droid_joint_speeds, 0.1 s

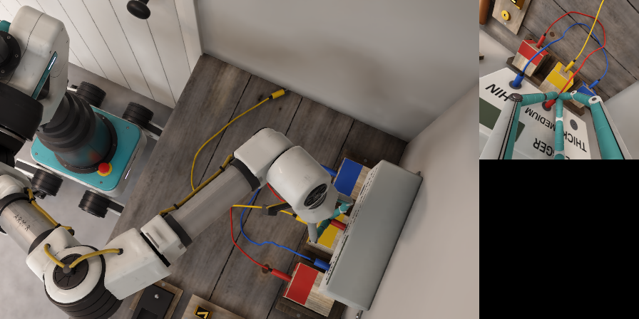R joints 129 19 -106 89 104 -79 -31, 713 -16 239, 29 2 -96, -13 99 -2, 0, tips 0 -10 198, 3 3 199, -5 3 198. Torso joints 237. Base. Camera 610 -214 1508, -8 18 -98, 92 40 0

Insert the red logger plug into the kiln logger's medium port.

[-0.04, -0.04, 0.01, -0.12, -0.01, -0.01, -0.08, 0.90, 0.000, 0.000, 0.000, 0.000, 0.000, 0.000, 0.000, 0.000, 0.000, 0.000, 0.000, 0.000, 0.00]
